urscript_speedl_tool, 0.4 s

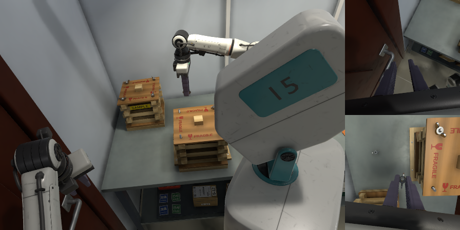R -16 600 844, 0 100 0, -16 0 -99, 16. L -344 517 323, -22 92 32, 81 0 58, 31. Base. Camera 846, -9 66 75, 99 14 0

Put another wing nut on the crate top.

speedl(in_tool([-0.017, 0.061, 0.001, 0.01, 0.00, -0.69]), a=5) # right
rq_move(255) # right
speedl(in_tool([0.000, 0.000, 0.000, 0.00, 0.00, 0.00]), a=5) # left
rq_move(193) # left
set_base([0.000, 0.000, 0.000])
